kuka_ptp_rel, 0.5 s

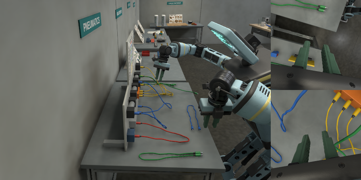R joints 137 56 -102 90 106 -77 -16, 579 -322 193, 21 23 -95, 75 -66 1, 26. L joints 153 78 -99 103 117 -106 -55, 407 416 277, 2 -25 -97, -100 -5 -1, 26. Torso joints 408. Base. Camera 655 1172 761, 6 -91 -40, -100 -6 -2

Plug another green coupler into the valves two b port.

R: PTP_REL {A1 -0.19, A2 8.15, A3 -0.45, A4 6.03, A5 0.00, A6 -11.95, A7 -43.65}
L: PTP_REL {A1 0.16, A2 -0.03, A3 0.11, A4 0.02, A5 0.08, A6 -0.13, A7 0.12}
SET_torso({t1 -0.8})
